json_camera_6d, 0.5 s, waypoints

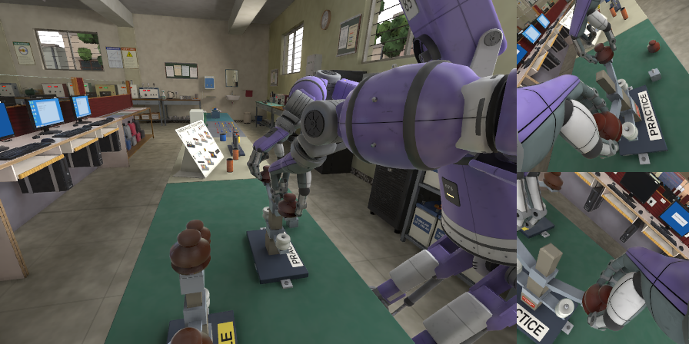R 27 4 708, -1 94 34, -94 11 -34, 43, tips 16 17 124, 24 74 125, 6 75 126, -10 43 56. L 69 73 524, -1 94 33, 51 29 -81, 42, tips 16 -17 124, 24 -73 125, 6 -75 125, -10 -42 56. Base. Camera 456, 2 -94 -34
{"right": {"position": [0.027, 0.004, 0.708], "rotation": [0.354, 0.322, -0.878, -0.935, 0.110, -0.337], "gripper": 0.043, "thumb": [0.016, 0.017, 0.124], "index": [0.024, 0.074, 0.125], "middle": [0.006, 0.075, 0.126], "ring": [-0.010, 0.043, 0.056]}, "left": {"position": [0.069, 0.073, 0.524], "rotation": [0.861, -0.160, 0.483, 0.508, 0.294, -0.810], "gripper": 0.042, "thumb": [0.016, -0.017, 0.124], "index": [0.024, -0.073, 0.125], "middle": [0.006, -0.075, 0.125], "ring": [-0.010, -0.042, 0.056]}, "base": [0.000, 0.000, 0.000]}

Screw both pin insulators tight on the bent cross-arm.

{"right": {"position": [0.027, 0.004, 0.708], "rotation": [0.104, 0.340, -0.935, -0.995, 0.032, -0.099], "gripper": 0.028, "thumb": [0.016, 0.038, 0.120], "index": [0.023, 0.064, 0.123], "middle": [0.005, 0.064, 0.122], "ring": [-0.010, 0.043, 0.056]}, "left": {"position": [0.069, 0.072, 0.525], "rotation": [0.959, -0.079, 0.270, 0.281, 0.322, -0.904], "gripper": 0.027, "thumb": [0.016, -0.038, 0.120], "index": [0.023, -0.062, 0.123], "middle": [0.006, -0.064, 0.122], "ring": [-0.010, -0.042, 0.056]}, "base": [0.000, 0.000, 0.000]}
